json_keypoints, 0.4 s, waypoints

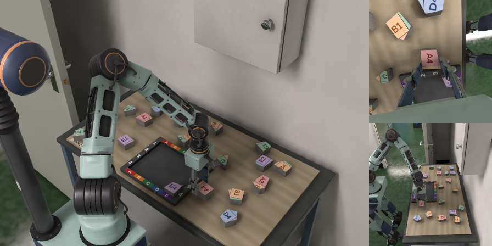R 435 -38 894, 1 0 -100, -100 -7 -1, 54. Base. Camera -397 -698 2094, 57 50 -65, 64 -77 -3
{"arm": {"points": [433.5, -37.3, 1013.9, 471.3, -35.3, 894.2, 397.8, -40.2, 893.5]}, "base": [0.0, 0.0, 0.000]}

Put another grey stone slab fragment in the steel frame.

{"arm": {"points": [427.1, -8.1, 1043.9, 458.9, 6.6, 924.3, 397.9, -22.2, 923.6]}}
